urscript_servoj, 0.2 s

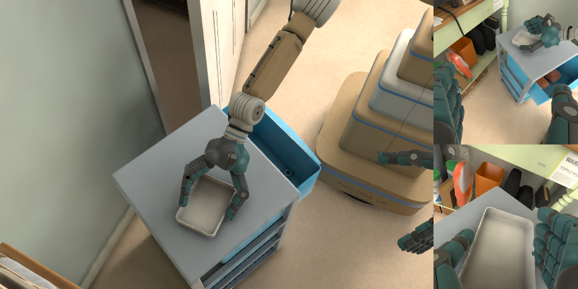R joints 24 22 52 41 -18 49, 739 -416 47, 85 -1 -52, 17 -94 29, 104, tips 0 -67 180, 43 62 184, 14 62 184, -14 62 184, -43 62 184. L joints 28 -4 99 33 -86 53, 617 -13 269, 43 -64 -64, -82 -57 1, 156, tips 0 97 180, 43 -93 183, 14 -93 183, -14 -93 183, -43 -93 183. Torso joints 477. Camera 1029 -184 1087, -39 -25 -89, -46 89 -5
servoj([0.4248, 0.3872, 0.9032, 0.7131, -0.3225, 0.8531]) # right
rq_move(86) # right
set_thumb([0.000, -0.067, 0.180]) # right
set_index([0.043, 0.062, 0.184]) # right
set_middle([0.014, 0.062, 0.184]) # right
set_ring([-0.014, 0.062, 0.184]) # right
set_little([-0.043, 0.062, 0.184]) # right
servoj([0.4949, -0.0672, 1.7342, 0.5677, -1.5001, 0.9305]) # left
rq_move(0) # left
set_thumb([0.000, 0.097, 0.180]) # left
set_index([0.043, -0.093, 0.183]) # left
set_middle([0.014, -0.093, 0.183]) # left
set_ring([-0.014, -0.093, 0.183]) # left
set_little([-0.043, -0.093, 0.183]) # left
set_torso([0.477])

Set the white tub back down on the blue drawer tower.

servoj([0.4194, 0.3895, 0.9216, 0.6923, -0.3343, 0.8763]) # right
rq_move(81) # right
set_thumb([0.000, -0.068, 0.180]) # right
set_index([0.043, 0.065, 0.184]) # right
set_middle([0.014, 0.065, 0.184]) # right
set_ring([-0.014, 0.065, 0.184]) # right
set_little([-0.043, 0.065, 0.184]) # right
